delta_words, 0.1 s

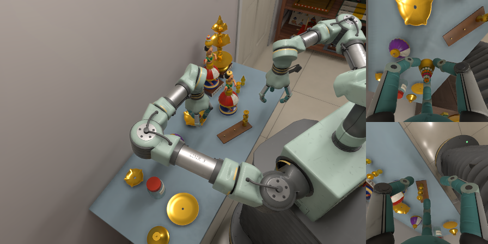R 282 857 710, 0 100 0, -12 0 -99, 62, tips 0 -39 147, 34 20 147, -34 19 146. L -32 861 624, 1 100 0, 92 0 39, 31, tips 0 22 146, 20 -12 146, -21 -12 146. Base. Camera 1048, -9 81 58, 99 11 0

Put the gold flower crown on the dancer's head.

R close 1t500500500i500500501m500500501 L right 43 up 30 away 41 tipaway 0 close 15t500492497i489506496m510506496 B500500500
